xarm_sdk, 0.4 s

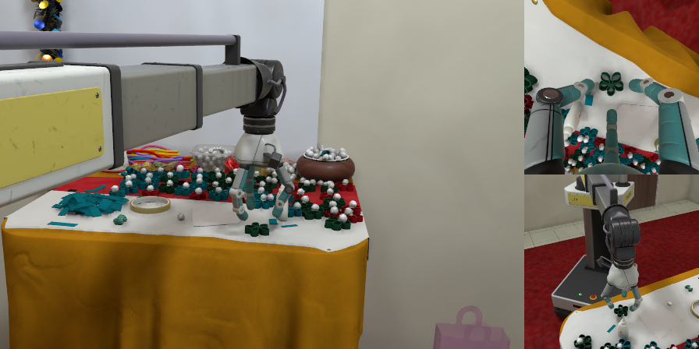R 740 410 819, 0 0 -100, -63 78 0, 58, tips 0 -37 147, 32 19 147, -32 19 147. Camera 112 -353 1142, 62 74 -25, 77 -64 2
arm.set_servo_cartesian([740.5, 410.1, 819.3, 179.9, 0.0, -140.9])
arm.set_gripper_position(347)
arm.move_thumb(0.0, -37.1, 146.8)
arm.move_index(31.8, 18.7, 147.0)
arm.move_middle(-31.8, 18.7, 147.0)

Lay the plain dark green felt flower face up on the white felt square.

arm.set_servo_cartesian([740.5, 410.2, 785.0, 179.9, 0.0, -140.9])
arm.set_gripper_position(349)
arm.move_thumb(0.0, -37.4, 147.3)
arm.move_index(32.0, 19.0, 147.1)
arm.move_middle(-32.0, 19.0, 147.1)
